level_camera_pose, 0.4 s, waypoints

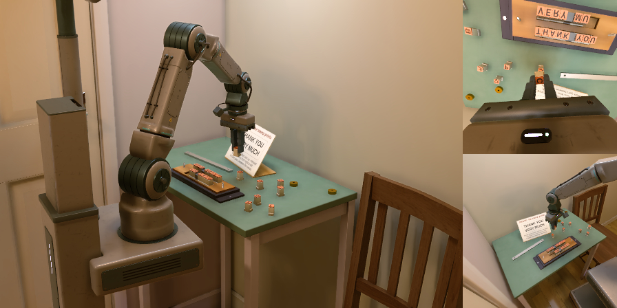R 19 726 2054, 1 100 0, -76 1 65, 15. Base. Camera 843, 0 34 94, 100 0 0
R505681763501600500424501565015 B500500500

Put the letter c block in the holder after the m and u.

R482685765500600500400500497012
